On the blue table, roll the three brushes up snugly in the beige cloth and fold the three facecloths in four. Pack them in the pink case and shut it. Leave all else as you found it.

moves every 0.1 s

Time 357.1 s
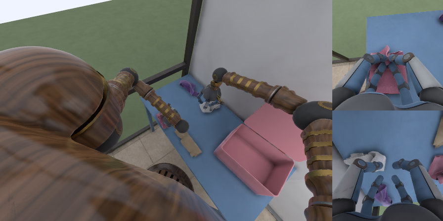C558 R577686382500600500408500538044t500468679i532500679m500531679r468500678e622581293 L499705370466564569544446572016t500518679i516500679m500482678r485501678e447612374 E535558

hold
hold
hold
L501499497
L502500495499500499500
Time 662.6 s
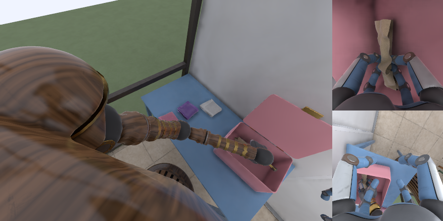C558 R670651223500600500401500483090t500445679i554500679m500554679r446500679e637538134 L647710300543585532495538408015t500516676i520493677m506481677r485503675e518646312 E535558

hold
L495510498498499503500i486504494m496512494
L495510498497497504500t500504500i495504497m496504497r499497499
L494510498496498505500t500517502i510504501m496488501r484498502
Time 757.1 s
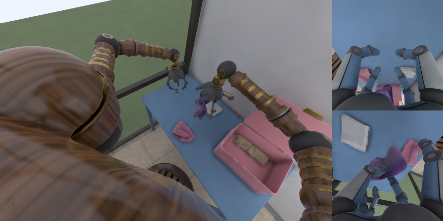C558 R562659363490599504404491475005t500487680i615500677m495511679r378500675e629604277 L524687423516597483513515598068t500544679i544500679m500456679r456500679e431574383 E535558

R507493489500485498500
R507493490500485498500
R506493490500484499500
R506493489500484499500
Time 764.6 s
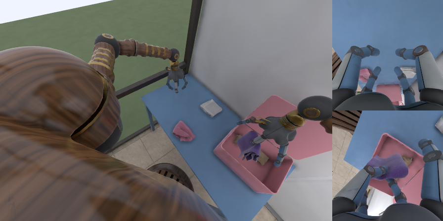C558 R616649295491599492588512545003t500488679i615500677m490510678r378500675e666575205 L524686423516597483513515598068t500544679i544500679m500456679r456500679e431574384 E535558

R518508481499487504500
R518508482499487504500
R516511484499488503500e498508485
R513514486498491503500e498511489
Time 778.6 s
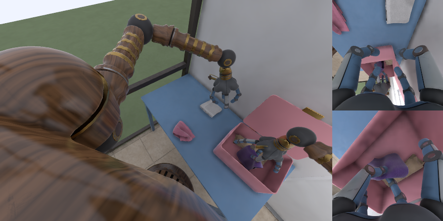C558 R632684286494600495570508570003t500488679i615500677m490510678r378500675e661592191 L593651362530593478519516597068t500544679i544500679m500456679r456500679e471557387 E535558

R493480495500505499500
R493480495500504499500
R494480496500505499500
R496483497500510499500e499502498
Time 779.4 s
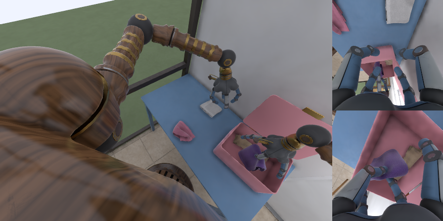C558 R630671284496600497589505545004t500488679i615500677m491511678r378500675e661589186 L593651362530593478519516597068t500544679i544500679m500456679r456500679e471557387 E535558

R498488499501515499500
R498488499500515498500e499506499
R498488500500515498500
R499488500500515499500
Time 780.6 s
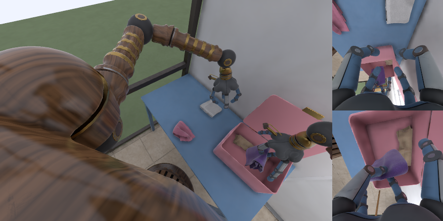C558 R630661284500600500597500475005t500487679i615500677m493511679r378500675e659592184 L593651362530593478519516597068t500544679i544500679m500456679r456500679e471557387 E535558

R498497500500515500500
R499497500500515500500t500517490
R499497500500515499500
R498497500500516499500e497511503
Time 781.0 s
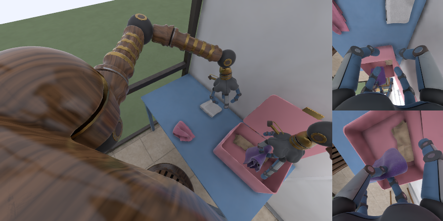C558 R630660284500600500588500453005t500487679i615500677m494511679r378500675e658595184 L593651362530593478519516597068t500544679i544500679m500456679r456500679e471557387 E535558

R498497500500516500500
R498497499500515500500
R499497499500515500500
R499497500500515500500
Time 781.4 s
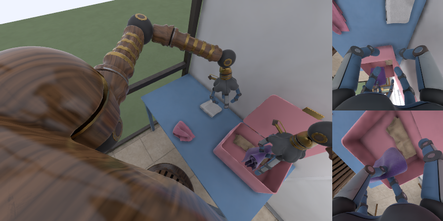C558 R630660284500600500574501433005t500487679i615500677m495511679r378500675e657598183 L593651362530593478519516597068t500544679i544500679m500456679r456500679e471557387 E535558

R498497500500515500500e501498505
R498497500500515500500e505488504
R498496500500515500500
R499496500500516500500
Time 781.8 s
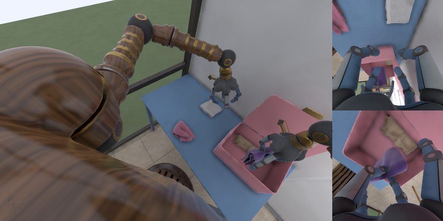C558 R630659284499600500557501418005t500487680i615500677m496511679r378500675e658596184 L593651362530593478519516597068t500544679i544500679m500456679r456500679e471557387 E535558

R498497499500516500500
R499497499500515499500
R499497500500514499500
R498497500500508500500
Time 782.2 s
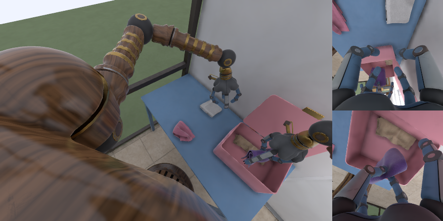C558 R630659284500600500537500407005t500487680i615500677m496511679r378500675e657598184 L593651362530593478519516597068t500544679i544500679m500456679r456500679e471557387 E535558

hold
R498498500500500500500
hold
hold
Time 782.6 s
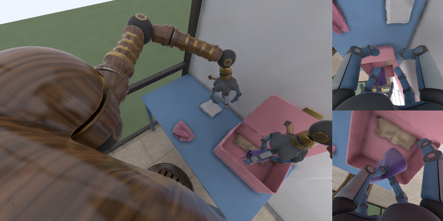C558 R630659284500600500536500407005t500487680i615500677m496511679r378500675e657598184 L593651362530593478519516597068t500544679i544500679m500456679r456500679e471557387 E535558

R499498499500501500500
R499499499499506500500e503493504
R498499499498510500500e507485506
R498499500498512501500
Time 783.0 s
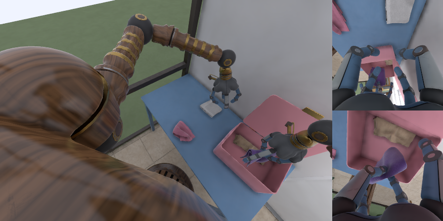C558 R630659284500600499527499404005t500487680i615500677m497511679r378500675e659595185 L593651362530593478519516597068t500544679i544500679m500456679r456500679e471557387 E535558

R498499500499513501500
R498500500499513501500m503477485
R498500499498513501500
R498499499498512500500
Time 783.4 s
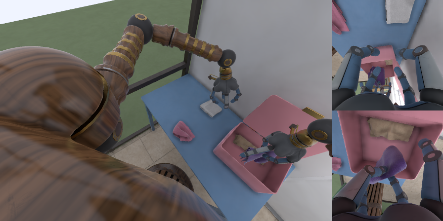C558 R629660284497600497507497400006t500487680i615500677m497512679r378500675e658596185 L593651362530593478519516597068t500544679i544500679m500456679r456500679e471557387 E535558

R498499499499512500500
R498499499499512501500e502495504
R499499499498512501500e506485506
R499499500498513500500
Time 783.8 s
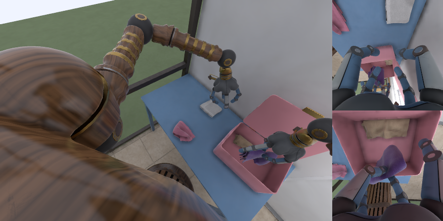C558 R629660283496600495488494401006t500487680i615500677m498512679r378500675e659594186 L593651362530593478519516597068t500544679i544500679m500456679r456500679e471557387 E535558

R498500500499513501500
R498500499499512501500
R498499499498512501500
R498499499498512501500
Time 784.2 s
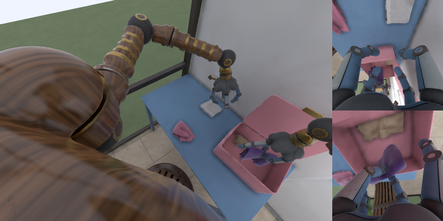C558 R629661283493600493469492405006t500487680i615500677m499512679r378500675e659595187 L593651362530593478519516597068t500544679i544500679m500456679r456500679e471557387 E535558

R498500499498512500500
R498503500497512501500
R498505500496512502500
R498507500495511502500e503496510
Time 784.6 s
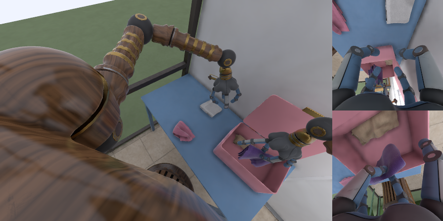C558 R629663283490599491454487412006t500487680i615500677m499512679r378500675e658598188 L593651362530593478519516597068t500544679i544500679m500456679r456500679e471557387 E535558

R498507499494511502500e507486512
R498507499494511502500e505491511
R498507499495511503500e500504509
R498507500495511503500
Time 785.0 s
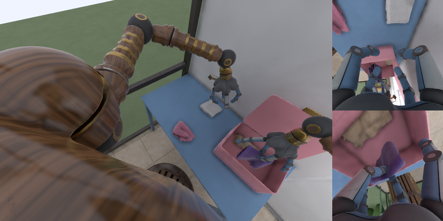C558 R628667282483597484439477424006t500487680i615500677m500512679r378500675e660594191 L593651362530593478519516597068t500544679i544500679m500456679r456500679e471557387 E535558

R498507499495511502500
R498507499495511502500
R498507499495511502500
hold
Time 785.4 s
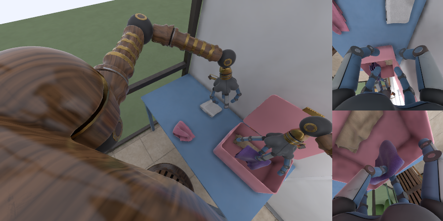C558 R628671282477595480429470436006t500487679i615500677m500512679r378500675e659597193 L593651362530593478519516597068t500544679i544500679m500456679r456500679e471557387 E535558

R499499500499502500500
hold
hold
hold
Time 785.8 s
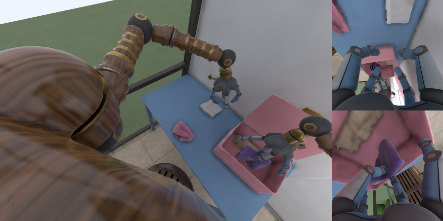C558 R628671282477595480428469438006t500487679i615500677m501512679r378500675e659597193 L593651362530593478519516597068t500544679i544500679m500456679r456500679e471557387 E535558

hold
hold
hold
hold
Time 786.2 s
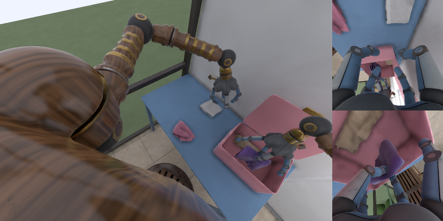C558 R628671282477595480428469437006t500487679i615500677m501512679r378500675e659597193 L593651362530593478519516597068t500544679i544500679m500456679r456500679e471557387 E535558

hold
hold
hold
hold
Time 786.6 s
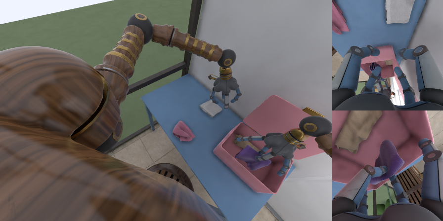C558 R628671282477595480428469437006t500487679i615500677m501512679r378500675e659597193 L593651362530593478519516597068t500544679i544500679m500456679r456500679e471557387 E535558

hold
hold
hold
R497504498498500502500
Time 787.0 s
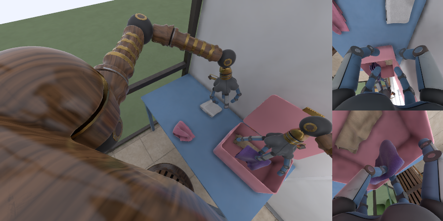C558 R628671282477595479428469438006t500487679i615500677m501512679r378500675e659597193 L593651362530593478519516597068t500544679i544500679m500456679r456500679e471557387 E535558

R495509497496500505500
R495511497496500505500
R495511497496500505500
R494511496495500505500
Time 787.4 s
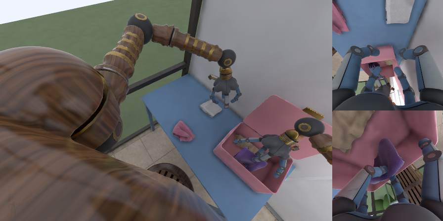C558 R626677281469591473431459440006t500487679i615500677m500513680r378500675e658600195 L593651362530593478519516597068t500544679i544500679m500456679r456500679e471557387 E535558

R495511496495500505500e500502512
R495510496496500505500e502497512
R495510496496500505500e501499513
R495511497496500505500e499504513
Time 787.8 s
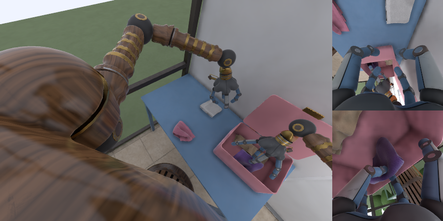C558 R624682279462586467435450443006t500487679i615500677m500513680r378500675e659600199 L593651362530593478519516597068t500544679i544500679m500456679r456500679e471557387 E535558

R495510497496500504500
R496505498497500502500
R498500499
hold
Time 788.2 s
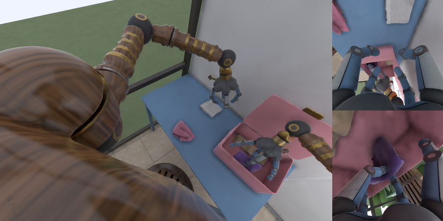C558 R623685278459584464437446445006t500488679i615500677m500513680r378500675e658602201 L593651362530593478519516597068t500544679i544500679m500456679r456500679e471557387 E535558

hold
hold
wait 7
R498501499
R497505498
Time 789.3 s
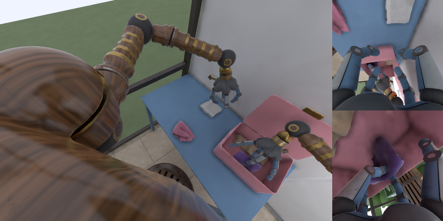C558 R623685278459584464437446445006t500488679i615500677m500513680r378500675e658602201 L593651362530593478519516597068t500544679i544500679m500456679r456500679e471557387 E535558

R497507498
R498506499
R501504501501500499500
R503504504
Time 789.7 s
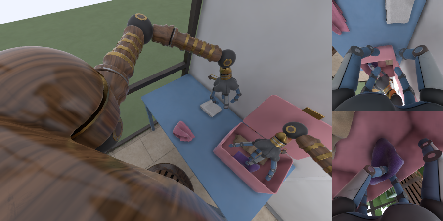C558 R623689278460585465436447444006t500488679i615500677m500513680r378500675e658603201 L593651362530593478519516597068t500544679i544500679m500456679r456500679e471557387 E535558

R505503505502500498500
R505503506502500497500
R506501506503500497500
R507500507504500496500
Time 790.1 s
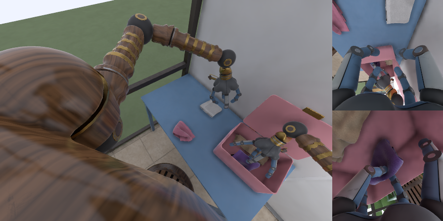C558 R626691281463587468435451442006t500487679i615500677m500513680r378500675e658603202 L593651362530593478519516597068t500544679i544500679m500456679r456500679e471557387 E535558

R508500507505500495500
R508500508505500495500
R508500507504500495500
R508501508504500494500
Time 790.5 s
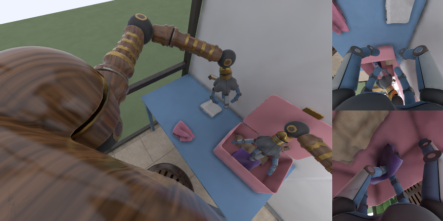C558 R631692285470592473431460439006t500487679i615500677m500513680r378500675e658601202 L593651362530593478519516597068t500544679i544500679m500456679r456500679e471557387 E535558

R507501507505500494500
R506501506505500494500e498505498
R506503506505501494500e498505498
R505504506505500494500e499503499
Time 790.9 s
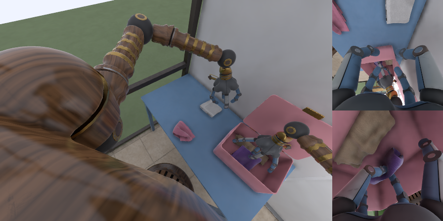C558 R634694288478596480428471437006t500487680i615500677m500512679r378500675e658602200 L593651362530593478519516597068t500544679i544500679m500456679r456500679e471557387 E535558

R505503505505500494500
R505503505505500494500
R506503506506500494500
R505503505505500495500
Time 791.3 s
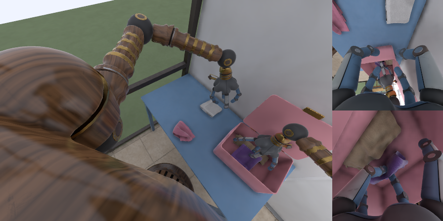C558 R638696291486598488426482435006t500487680i615500677m500512679r378500675e658602198 L593651362530593478519516597068t500544679i544500679m500456679r456500679e471557387 E535558

R502501503503500497500
hold
R499498500501500499500
hold
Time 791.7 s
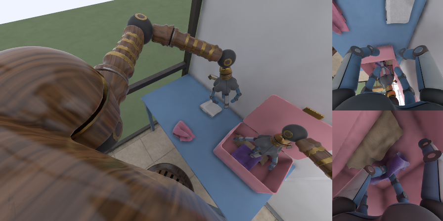C558 R638697292488599490426485435006t500487680i615500677m500512679r378500675e658602197 L593651362530593478519516597068t500544679i544500679m500456679r456500679e471557387 E535558

hold
R499501500501500499500
R499504500502500498500
R499506500502500498500
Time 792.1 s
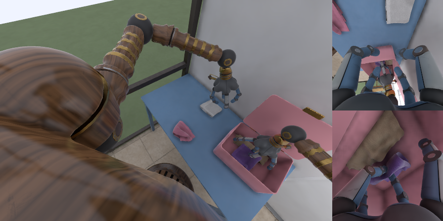C558 R638698292490599491426487435006t500487680i615500677m500512679r378500675e657602197 L593651362530593478519516597068t500544679i544500679m500456679r456500679e471557387 E535558

R500506500502500498500
R500505501502500497500
R499505501502500497500
R499506500502500498500
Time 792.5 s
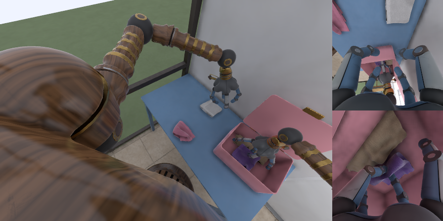C558 R639702292493600494425491434006t500486680i615500677m500512679r378500675e657604196 L593651362530593478519516597068t500544679i544500679m500456679r456500679e471557387 E535558

R499506500502500498500
R499505500
R499505499
R498506498
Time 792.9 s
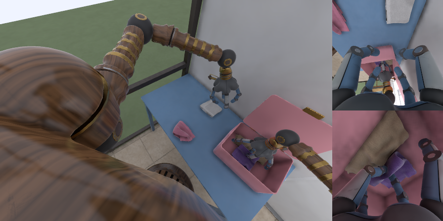C558 R639706292495600496425493434006t500486680i615500677m500512679r378500675e656605195 L593651362530593478519516597068t500544679i544500679m500456679r456500679e471557387 E535558

R498506498
R498505499
R498505499
R498505499
